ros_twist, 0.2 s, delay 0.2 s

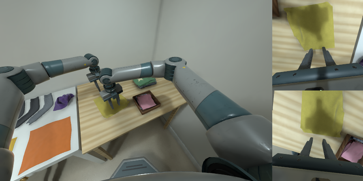R 519 98 108, -1 0 -100, 53 -85 0, 40. L 700 215 109, -1 -1 -100, -53 85 0, 40. Base. Camera 136 -7 658, 68 -8 -73, -11 -99 0

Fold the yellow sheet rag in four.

right_twist: {linear: {x: 0.046, y: 0.002, z: -0.108}, angular: {x: -0.01, y: -0.02, z: 0.00}}
right_gripper: {position: 0.040}
left_twist: {linear: {x: 0.028, y: -0.018, z: -0.109}, angular: {x: 0.03, y: -0.03, z: 0.00}}
left_gripper: {position: 0.040}
cmd_vel: {linear: {x: 0.000, y: 0.000}, angular: {z: 0.00}}
